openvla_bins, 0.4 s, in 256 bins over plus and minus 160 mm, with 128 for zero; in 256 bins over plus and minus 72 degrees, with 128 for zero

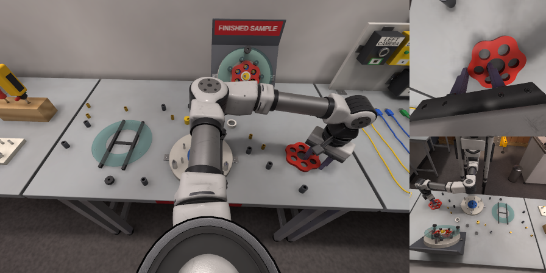R 370 83 626, 0 64 77, -74 -51 43, 42. Base. Head 3 50. Camera 549, 0 -64 -77

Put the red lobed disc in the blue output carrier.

126 109 105 128 128 128 75 128 128 128 128 128
